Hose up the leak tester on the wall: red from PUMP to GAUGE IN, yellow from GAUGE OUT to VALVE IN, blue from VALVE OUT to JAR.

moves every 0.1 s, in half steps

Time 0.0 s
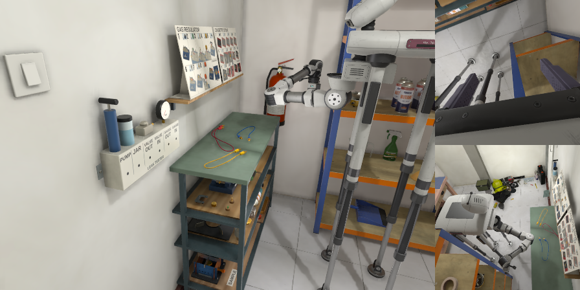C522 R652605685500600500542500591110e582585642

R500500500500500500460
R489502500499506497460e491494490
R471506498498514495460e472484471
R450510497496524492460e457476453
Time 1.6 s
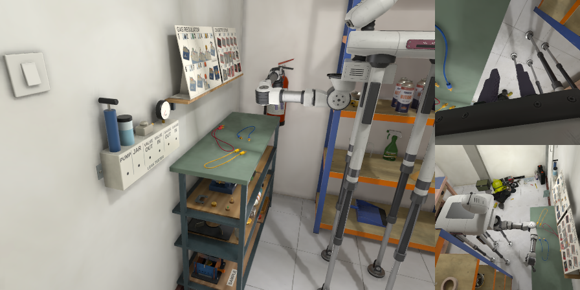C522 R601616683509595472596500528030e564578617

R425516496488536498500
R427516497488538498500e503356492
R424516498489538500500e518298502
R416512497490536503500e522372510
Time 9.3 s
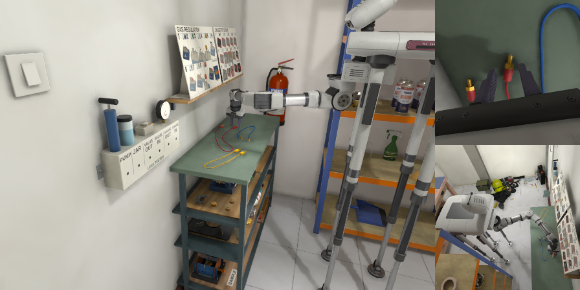C522 R533645683505596529588510453039e557577580

R496506499523494477500
R498506499520496480500
R499506497515496482500
R499508497509496486500
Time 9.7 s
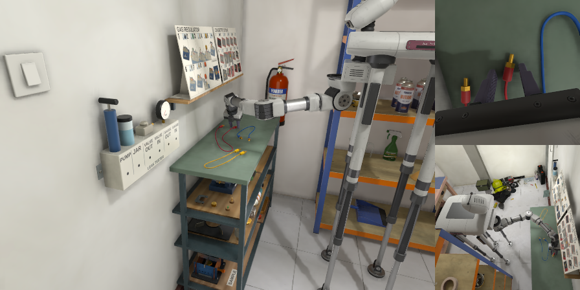C522 R533646683518589543591502458039e558587575

R499510497507498492500
R500506500
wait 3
R500502500500500500461
hold
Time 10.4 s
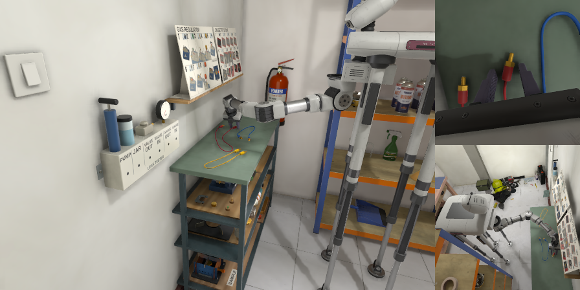C522 R532647683521586546591500458039e559589574

hold
hold
R499502502
hold
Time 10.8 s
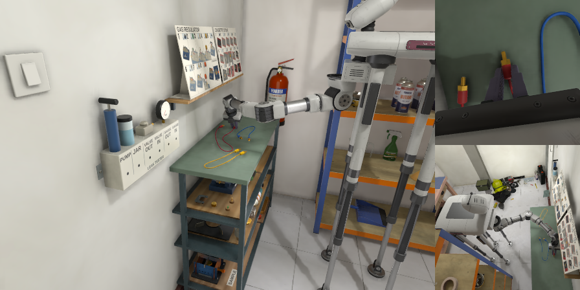C522 R533647683521586546591500458014e559589574

R502498501500498500500
R510482497500494500500
R522464493500488500500
R537450486500480500500
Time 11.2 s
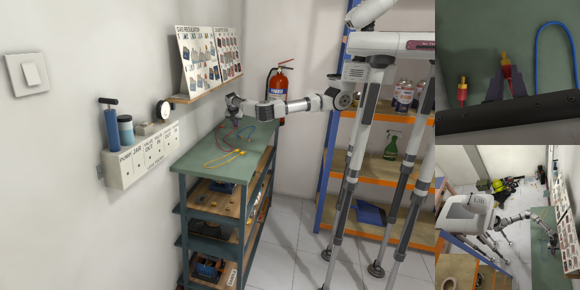C522 R536642682518587547593500464014e559588571

R549448482500472500500e503458446
R551446482500468500500e504450446
R548442483501468498500e506448455
R541438485501468498500e506446466
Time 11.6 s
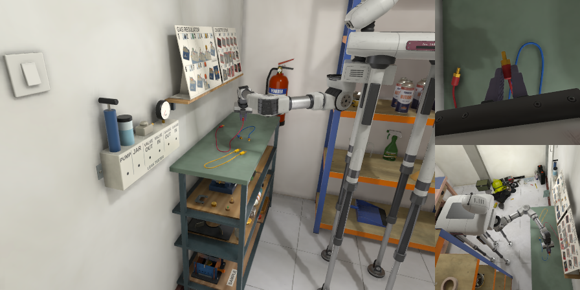C522 R546630678506586550599500487014e559578560

R537434486499466497500
R534430487498466499500
R532434488500468500500
R527446491500474500500
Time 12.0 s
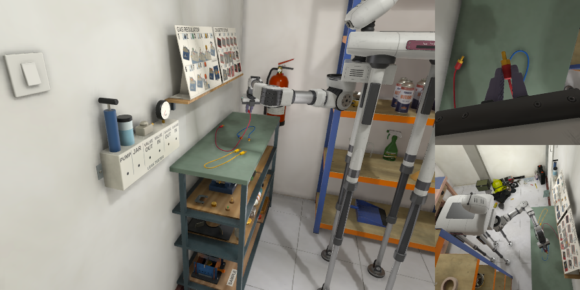C522 R552617676495587550600500508014e561566556

R520460492501480498500
R510478497
hold
R500500500500500500500
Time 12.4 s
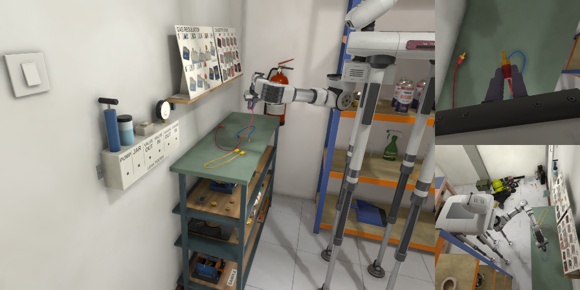C522 R555612675492586550599500517014e562562555

hold
hold
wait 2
B500502500
B500507500
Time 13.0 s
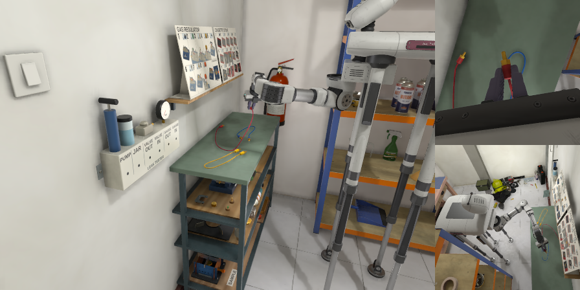C522 R555612675491586550598500517014e562562554

R500500500 B501512500
B501517500
B501521500
B502526500
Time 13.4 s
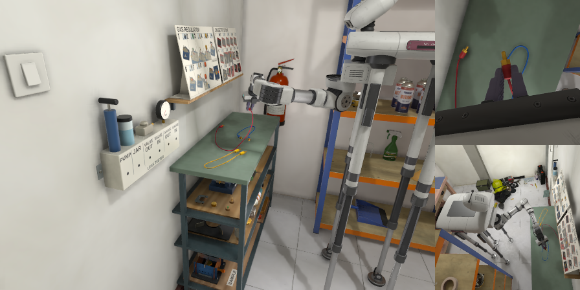C522 R552612669491586549599500517014e558562549

B502530500
B502533500
B502536500
B502539500
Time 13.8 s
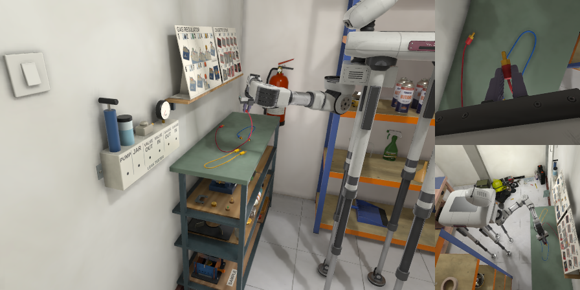C522 R546612658491586550599500517014e552562537

B502541500
B503543500
B503544500
B503544500
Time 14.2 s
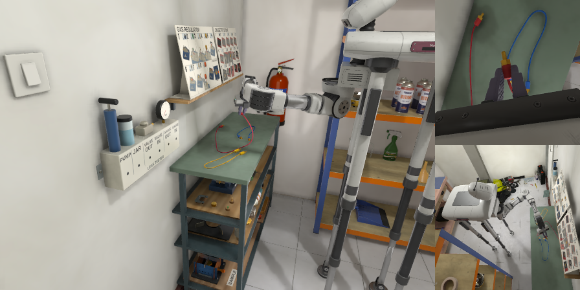C522 R537612641491586550598500517014e543562521

B503544500
B503544500
B502543500
B502541500
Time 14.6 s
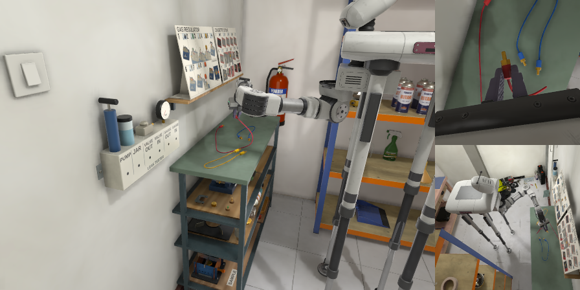C522 R528612624491586550598500517014e535562504

B502538500
B502535500
B502532500
B502529500
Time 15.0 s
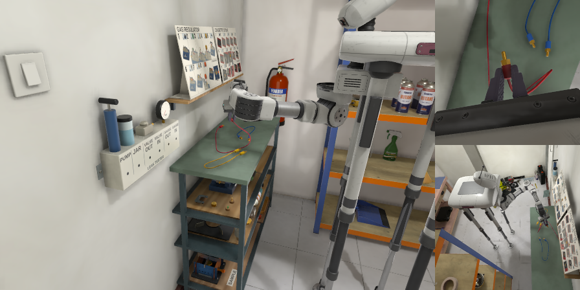C522 R521612610491586550598500517014e528562490

B502525500
B501521500
B501516500
B501511500
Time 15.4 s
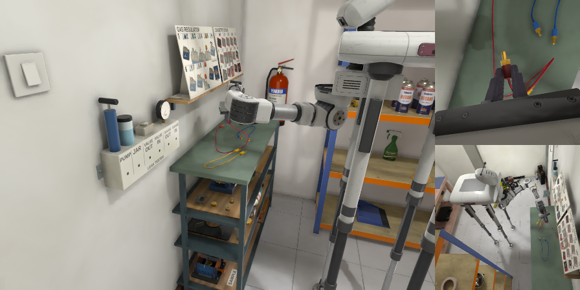C522 R517612602491586550599500517014e523562482

B500506500
hold
hold
hold
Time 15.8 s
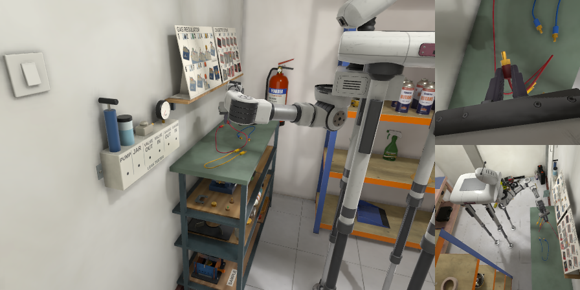C522 R516612601491586550598500517014e523562481

hold
hold
hold
R496488475500496500500
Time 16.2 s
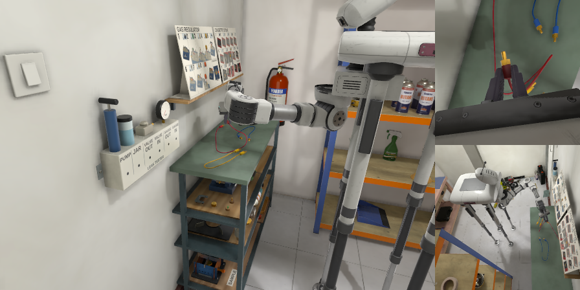C522 R516612601491586550598500517014e523562481

R494474447500490500500
R491460420500486500500e533476427
R489454407500484500500e542474418
R489452400498484499500e549476416
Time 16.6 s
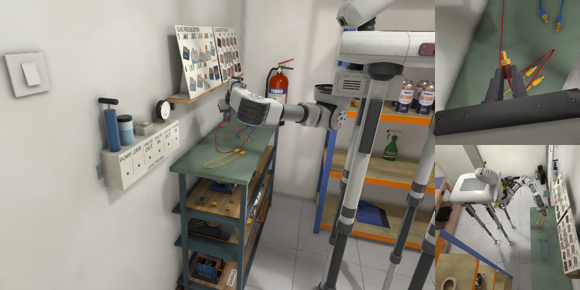C522 R514603583486586548596500528014e529558467

R489452400498484499500e554484415
R487450400498484499500e559484419
R487450400500482500500e564488423
R485454399500482500500e567492426
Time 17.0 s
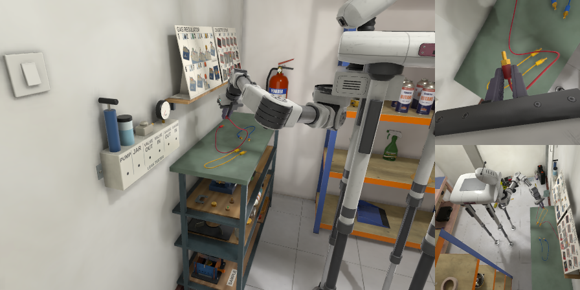C522 R511593562480586546592500540014e541555449

R483456398498482499500e567496433
R480462395499482497500e569500438
R477468394499482497500e570506442
R470474394500482500500e567510450
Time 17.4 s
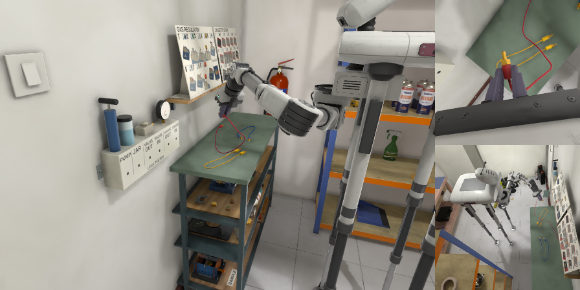C522 R507585540475587543586500551014e556555436

R466482394500482500500e562514457
R461490395498482499500e558514462
R459496396498480499500e551516470
R454504396498480499500e546518474
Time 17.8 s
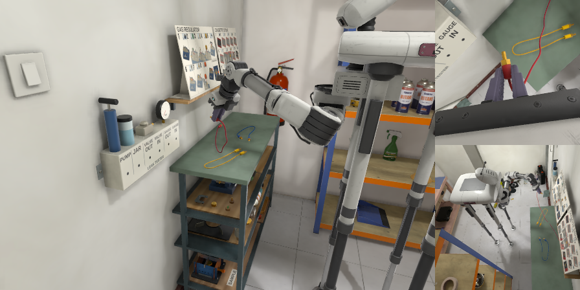C522 R498583517469587539578499563014e569559428

R452512398500482500500e539518480
R449520401500482500500e534518482
R446524402497482501500e526520486
R445528406497482501500e516522491
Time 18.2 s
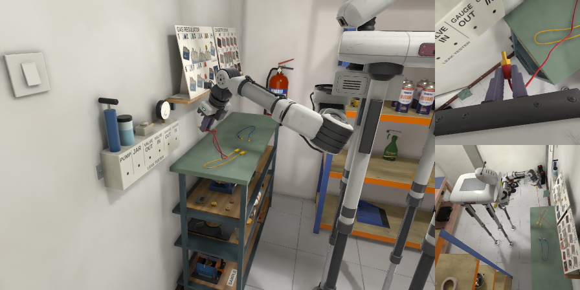C522 R487587496465587534569500572014e576563424

R445530406498482499500e511520493
R442530407500482500500e506518496
R444530408500482500500e503512499
R444530408498482499500e500510500
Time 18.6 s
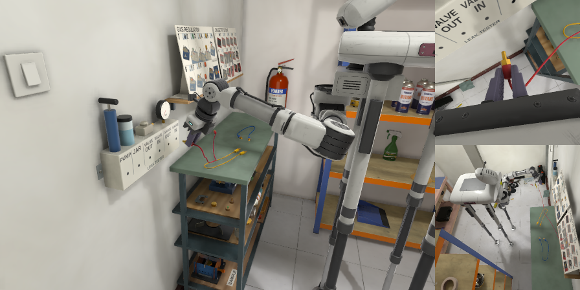C522 R477593479462587530560499580014e577567423

R445530406498482499500e493514502
R442528407499482502500e483514505
R442532407499482502500e485514505
R444532408500482500500e480512508
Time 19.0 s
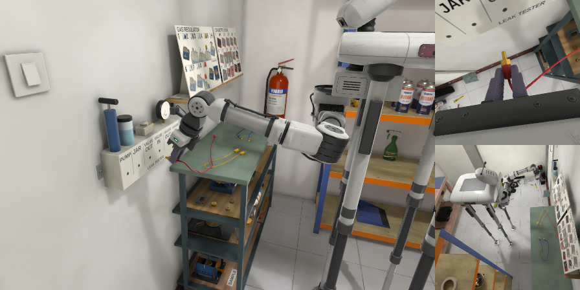C522 R463601457458587524548499588014e575570424

R441530409498482499500e470506513
R433526421498482499500
R425524437497480501500
R428516470499484502500
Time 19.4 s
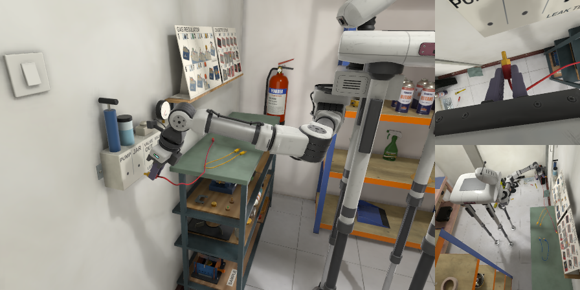C522 R449606441456588518536500593014e565571428

R441506498
R466500507
R488498504498498499500
hold
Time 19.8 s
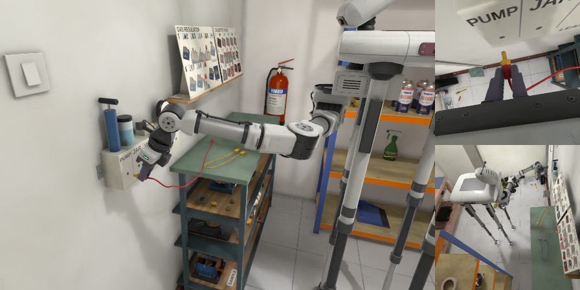C522 R443607442455588516534500594014e558571432

R499498502500500500500
R499500502
hold
hold
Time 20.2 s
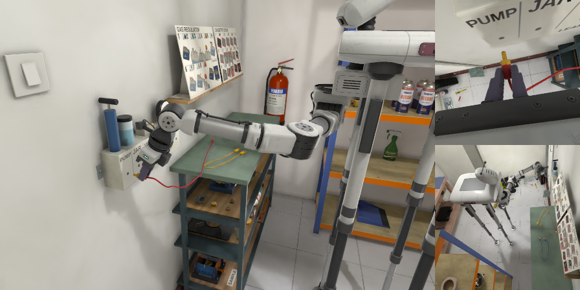C522 R442606442455588516534500594014e558571432

hold
hold
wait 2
R490502505
R482502508501500503500
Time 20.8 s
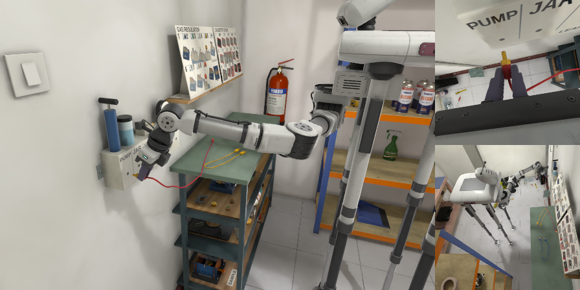C522 R441607443455588517534500594014e557571433

R481502510e488496509
R485500507
hold
hold
